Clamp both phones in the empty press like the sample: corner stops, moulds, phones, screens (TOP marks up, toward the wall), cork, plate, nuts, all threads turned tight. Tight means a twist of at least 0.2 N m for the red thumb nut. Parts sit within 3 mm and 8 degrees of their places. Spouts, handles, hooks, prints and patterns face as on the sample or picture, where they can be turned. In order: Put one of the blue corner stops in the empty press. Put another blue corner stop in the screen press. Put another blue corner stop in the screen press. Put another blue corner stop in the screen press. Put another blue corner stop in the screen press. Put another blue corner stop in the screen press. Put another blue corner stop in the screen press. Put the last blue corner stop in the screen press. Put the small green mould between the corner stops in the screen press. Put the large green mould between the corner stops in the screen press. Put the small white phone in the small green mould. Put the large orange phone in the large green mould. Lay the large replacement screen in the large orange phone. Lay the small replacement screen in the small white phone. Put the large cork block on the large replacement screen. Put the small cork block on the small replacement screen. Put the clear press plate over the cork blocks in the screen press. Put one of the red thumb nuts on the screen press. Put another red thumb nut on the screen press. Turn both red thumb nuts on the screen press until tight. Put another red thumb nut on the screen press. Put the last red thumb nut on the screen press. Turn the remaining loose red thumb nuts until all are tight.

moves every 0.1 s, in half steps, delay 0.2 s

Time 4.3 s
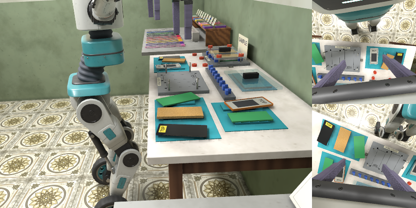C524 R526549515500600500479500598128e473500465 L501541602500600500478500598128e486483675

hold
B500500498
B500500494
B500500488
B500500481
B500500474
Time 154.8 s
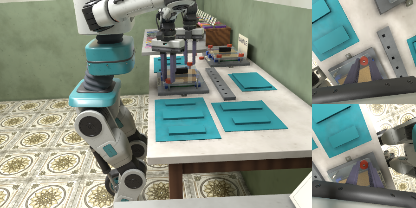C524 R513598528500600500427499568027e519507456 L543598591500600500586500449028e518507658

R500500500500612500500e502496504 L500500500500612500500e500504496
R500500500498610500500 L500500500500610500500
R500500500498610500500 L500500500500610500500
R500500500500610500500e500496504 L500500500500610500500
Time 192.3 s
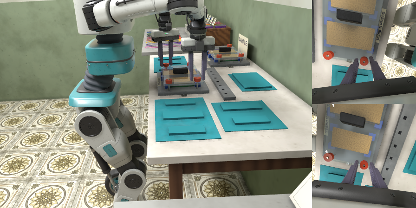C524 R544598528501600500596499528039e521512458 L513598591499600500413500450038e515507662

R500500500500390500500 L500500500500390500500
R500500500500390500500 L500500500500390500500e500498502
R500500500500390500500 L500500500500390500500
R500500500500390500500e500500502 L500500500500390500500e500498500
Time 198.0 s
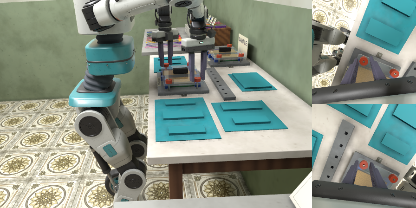C524 R543598528499600500413499451038e521506461 L513598591500600500573500568039e514507662

R500500500500390500500 L500502500500390500500e500498498
R500500500500390500500 L500500500500390500500
R502500500500390500500 L500500500500390500500
R502500498500390500500e500504498 L500500500500388500500e500498500
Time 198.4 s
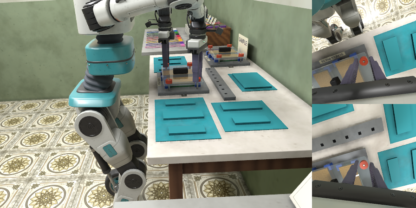C524 R543598528500600499478499403038e521508460 L513598591500600500499500600039e515507662

R500500500500390500500 L500500500500388500500
R500500500500388500500 L500500500500390500500
R500500500500388500500 L500500500500390500500e500500502
R500500500500390500500 L500500500500390500500
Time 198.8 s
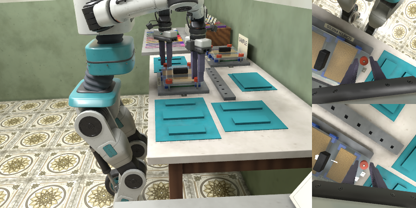C524 R544598528501600499566499425038e521510460 L513598591500600500419500559039e515507662

R500500500500390500500e498500496 L500500500500390500500
R500500500500390500500 L500500500500390500500
R500500502500390500500 L500500500500388498500e500496502
R498502502500390502500 L500500500500388498500
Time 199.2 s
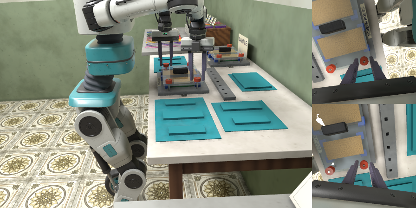C524 R544598528501600500599499487038e521511459 L513598591499600500400499490039e515507662

R500500500500388502500 L500500500500390500500e500498500
R500500498500388500500 L500500500500390500500
R500500500500390500500 L500500500500390500500e500500500
R500500500500390500500 L498500500500390500500
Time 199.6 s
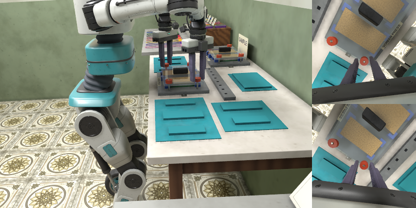C524 R544598528501600501576499565038e521513458 L513598591500600500441500419039e515507662

R500500500500390500500 L500500500500390500500e498496500
R500500500500390500500e500502500 L500500500500390500500
R500500500500390500500 L500500500500388498500
R500500500500390500500 L500500500500388498500
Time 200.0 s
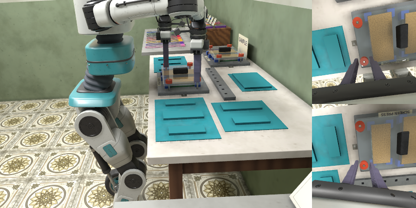C524 R543598528500600501504499600038e521514458 L513598591499600500519500402039e514506662

R500500500500388500500 L500500500500390500500e500500500
R500500500500396500500 L500500500500398500500
R500500500500436500500 L500500500500436500500
R500500500500478500500 L500500500500476500500
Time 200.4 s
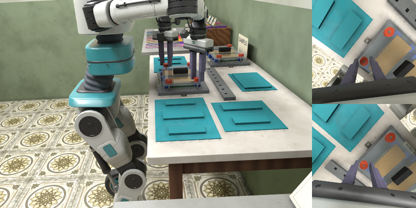C524 R543598528499600501430499571038e521516458 L513598591500600500585500447039e514507662

hold
R500500500500500500486 L500500500500502500486
hold
hold
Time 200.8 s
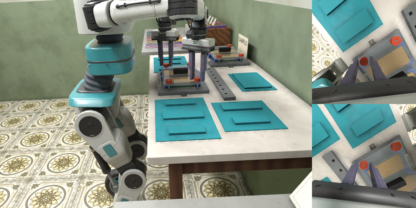C524 R543598528499600501423499564038e521516458 L513598591500600500590500456039e514507662

hold
hold
L500500498500500500495
R500500500500500500497
